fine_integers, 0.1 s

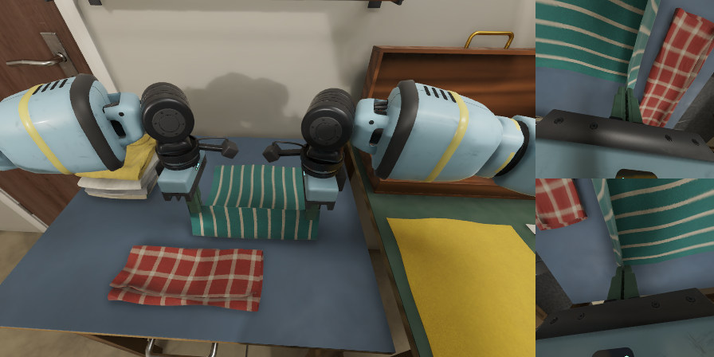R 498 -69 859, -6 0 -100, 100 0 -6, 2. L 502 169 860, -6 0 -100, -100 -1 6, 2. Base. Head 3 46. Camera 217 4 1241, 70 4 -72, 5 -100 0
49814,-6935,85883,-21909,-21919,645,197,50173,16948,86046,22042,-21769,-749,200,0,0,0,515,7973

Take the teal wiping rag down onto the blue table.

51900,-7127,85477,-21605,-21613,1330,0,52148,16749,85541,21753,-21487,-1280,227,-21,20,1,514,7973
